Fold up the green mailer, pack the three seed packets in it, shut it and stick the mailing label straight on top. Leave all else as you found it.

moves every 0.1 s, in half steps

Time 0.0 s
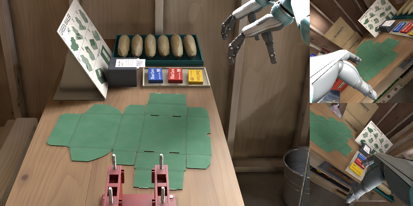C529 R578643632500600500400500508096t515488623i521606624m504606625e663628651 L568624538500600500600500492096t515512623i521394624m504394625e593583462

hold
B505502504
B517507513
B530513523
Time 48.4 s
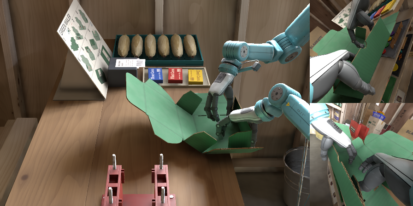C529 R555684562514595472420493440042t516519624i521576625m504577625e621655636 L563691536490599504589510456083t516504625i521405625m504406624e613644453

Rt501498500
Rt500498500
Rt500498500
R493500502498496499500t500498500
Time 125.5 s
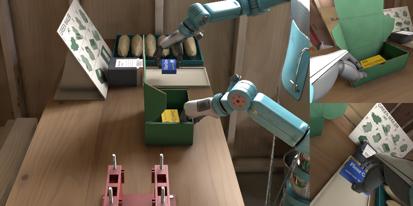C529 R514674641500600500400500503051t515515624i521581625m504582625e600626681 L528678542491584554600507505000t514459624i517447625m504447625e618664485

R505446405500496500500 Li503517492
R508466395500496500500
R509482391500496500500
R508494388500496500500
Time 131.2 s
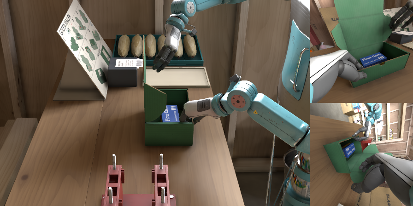C529 R501655598442581488513495401051t515514624i521580626m505581625e577611674 L528678542491583554600508505000t513459624i517447625m503447625e618664484

R476474504507462501500t500497500i500503500m500502500
R469466501507462498500
R464462497506462492500t500498500m500502500
R466468494503468490500t500498500i500501500
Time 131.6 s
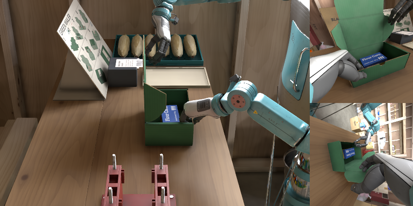C529 R495647598450583476539498408056t515511624i521583626m505583625e569609667 L528678542491584554600508505000t513459624i517447625m503447625e618664484

R474480488502476491500
R482492468504480495500
R488500453502486497500
R498504460503504500500e490494487 Lt498475488m502507496
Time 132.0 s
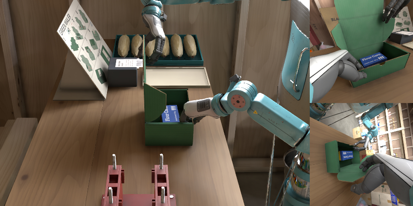C529 R492646591456585472550497414058t515510624i521583626m505583625e561608656 L528678542491583554600508505000t513459624i517447625m503447625e618664484

R506506479502524501500
R512504494499536502500
R512504497499538502500 L500508497m501509496
R512502494498538499500m499500500
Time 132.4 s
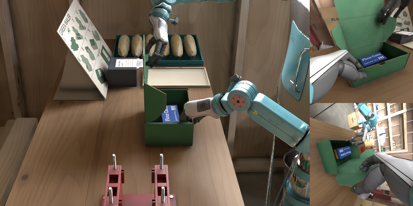C529 R494647590450585484527498404058t514510624i521583626m505584625e564607662 L528678542491583554600508506000t513459624i517447625m504446625e618664484

R511502493500538497500
R509504492501540493500t502500500 L500510497
R510504490500540490500m499500500
R509504489499538489500t503500500
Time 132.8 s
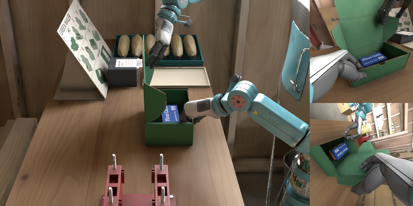C529 R497647588452587498499497400058t513510624i521583626m504583625e566605665 L528678542490583554600508506000t513459624i517447625m504447625e618664484

R509504489498538486500i500501500m499501500
R508506486497538485500t504500500m499502500e490488490
R506506482497538485500i500501500
R506504476497536485500m500503501
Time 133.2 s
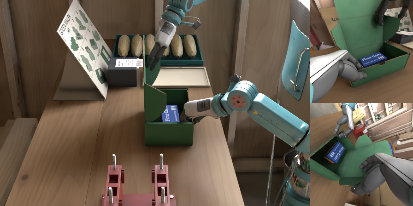C529 R499648586462592508472497404059t514509624i521584626m504582625e564602663 L528678542490583554600508506000t513459624i517447625m504447625e618664484

R506506469495536484500t504498501i500502500m500506501
R506506456495532486500
R505508441496526492500t503498500i500502500m499506500
R501510433498506496500t502498500i500503500m499506500
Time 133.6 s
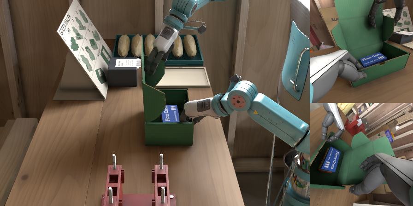C529 R501649576472595512453498412066t516505625i521586626m504588626e560604656 L528678542490583554600508506000t513459624i517447625m504447625e618664484

R497512432500486500500t502498500i500503500m499506500
R493510444500472503500m500505500
R491508455500468503500t501500500
R491506473500474503500t500501500
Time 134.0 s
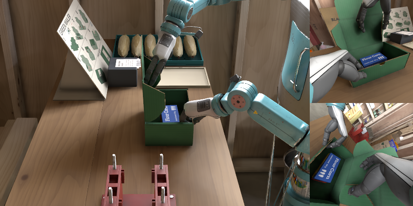C529 R499651565469595507471498404074t517501624i521588626m504593626e556605647 L528678542490583554600508506000t513459624i517447625m504447625e618664484

R493504487500484503500t498506500i500497500m500498500
R496502495499492502500t498511500i500494500m500495499
Rt499514500i500493500m500495499
Rt499499500i500504500m500499500
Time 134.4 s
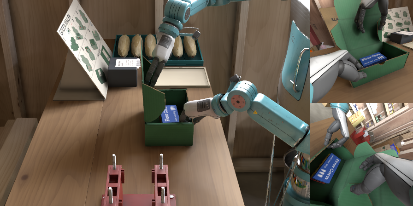C529 R499651564467594505477497403060t516510624i521582626m504588625e556605646 L528678542490583554600508506000t513459624i517447625m504447625e618664484

hold
Rt499493500
hold
hold
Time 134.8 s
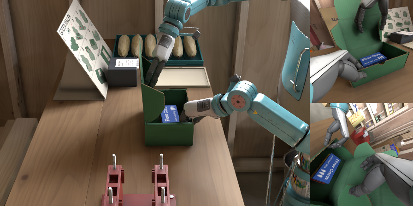C529 R499651564467594505477497403072t515502624i521589626m504590625e556605646 L528678542490583554600508506000t513459624i517447625m504447625e618664484

hold
Rt499501500
R500500500t499500500
R510500500496508499500t500505500i500497500m500498500
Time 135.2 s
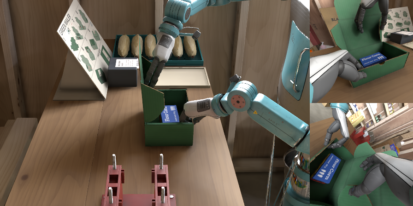C529 R499651564467594505476497403072t515502624i521589626m504590625e556605646 L528678542490583554600508506000t513459624i517447625m504447625e618664484

R522498502490516497500t500511500i500494500m500496500
R533494500484522498500t501518500i500490500m500494500
R534490501480528497500e518512532
R532482504478532496500t500497500i500502500m500499500
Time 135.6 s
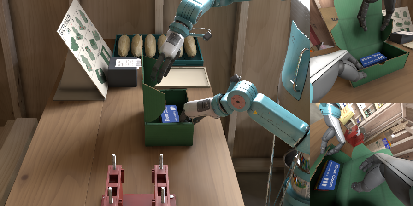C529 R506649564469595499459486410049t516518625i521580626m504584625e559607652 L528678542490583554600508506000t513459624i517447625m504447625e618664484

R528472506480532497500t499493500i500504500m500499500
R523462510478532498500i500503500
R517452513477530497500t500499500i500499500m500498500
R512446514478530496500t500501500
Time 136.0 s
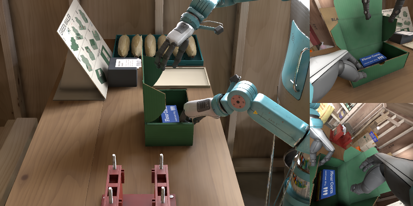C529 R511640567470595490439473425057t515511625i521583626m504583625e563610657 L528678542490583554600508506000t513459624i517447625m504447625e618664484

R505446514480532497500t500503500i500497500m500497500
R497446513480532497500t500504500i500498500m500499500
R493446515478532496500t500509499i500495499m500497499
R491446515478530496500t500501500i500499500m500499500
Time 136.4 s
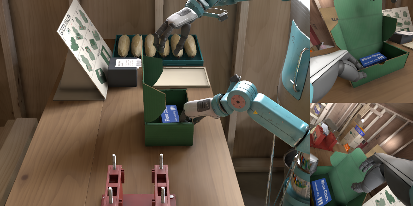C529 R510628569469594482423465447047t515517624i521579625m504580625e564610659 L528678542490583554600508506000t513459624i517447625m504447625e618664484

R487450513480530497500t500505500i500496500m500497500
R484456508480532497500t500499500i500498500e492492494
R482464504480532497500t500503500m500499500
R476474502478532498500t500507499i500495500m500498500
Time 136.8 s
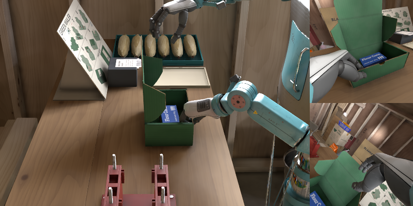C529 R507619571466591475413460472044t515518624i521576625m504578625e562609658 L528678542490583554600508506000t513459624i517447625m504447625e618664484

R467480500478532498500t499500500i500499500m501500500
R457486500480530497500t500503500i500497500m500498500
R448488498484526498500t500501500i500498500m500498500 L500510497500500497500
R441496495490516500500t500501500m500495500
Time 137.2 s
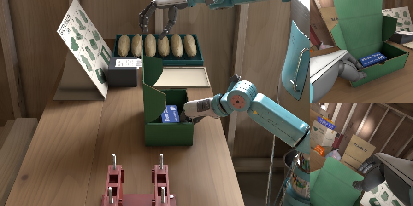C529 R497616571463588470409460496037t515522624i521573625m504576625e560611652 L528678542491583555600507506000t513459624i517447625m504447625e618664484

R441504492t500502500i500497500m500495500
R452512493499502502500i500497500m500495500
R469516494500502500500t500503500m500499500
R486524492504502501500t501511497i500493498m500497499
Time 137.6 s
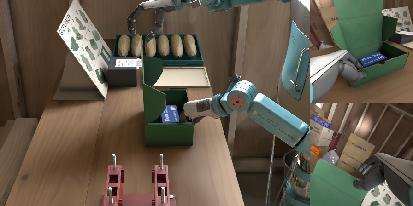C529 R489618570462588470408460498032t515523624i521570625m504571625e558612648 L528678542491583555600507506000t513459624i517447625m504447625e618664484

R496530492509502502500t500504500i500495500m500495500e497504490
R501532493510504503500t500502501m500496501e497504490
R502526494510506503500i500498501m500496501
R504516495506504502500t499502500i500497500m500495500
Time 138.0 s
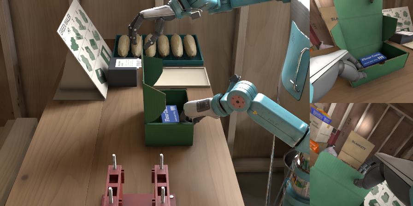C529 R489624568460589478409458498021t516528625i521564625m504566626e557613645 L528678542491583555600507506000t513459624i517447625m504447625e618664484

R502506497503502502500t500504500i500495500m500494500
Rt500505500i500495500m500495500
R500502500500500503500t500504500i500495500m500495500
R503502500t500504500i500496500m500495500
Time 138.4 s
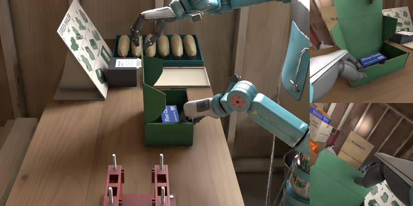C529 R489625568458588479410457498011t515533624i521559625m504560626e558613645 L528678542491583555600507506000t513459624i517447625m504447625e618664484

R503502500499498502500t500504500i500495500m500494500
R504502501499498504500t500504500i500495500m500494500
R510504500500500510500t500505500i500495500m500494500
R527508501499500517500t500503499i500498499m500499499
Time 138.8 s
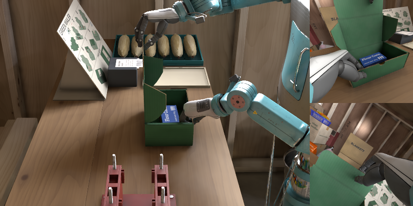C529 R491625568453585478413451498002t516536625i521555626m504552626e559615646 L528678542491583555600507506000t513459624i517447625m504447625e618664484

R540510501499500527500t501512495i499491496m500497497
R537516501500500533500t502521491i499486493m500494496
R527520501499502537500t502524490i499483493m500492496e526540515
R520524500499500537500t502522490i498484493
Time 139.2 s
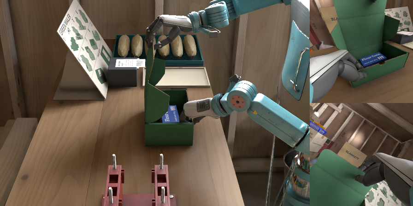C529 R498626569433571478427431499000t517540623i526553625m503552625e564622650 L528678542491583555600507506000t513459624i517447625m504447625e618664484

R517532498499500537500
R517546498500500536500i495483492
R517558501500500533500t502519492m502491495
R514568501500500523500t502517493i502481491m502489494e532542502
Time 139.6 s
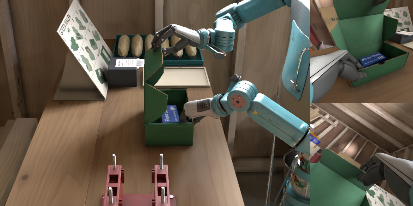C529 R502632569417551477447415499000t516542622i521554625m504554626e570632652 L528678542491583555600507506000t513459624i517447625m504447625e618664484

R508568499502500514500t501513495i500488495m501493497e524532498
R502546497t500506497i499498499m499498499e515520497
R502530497t500503498i499502501m499500500e508510496
R502524497499500494500t500502499i499502501m499499500
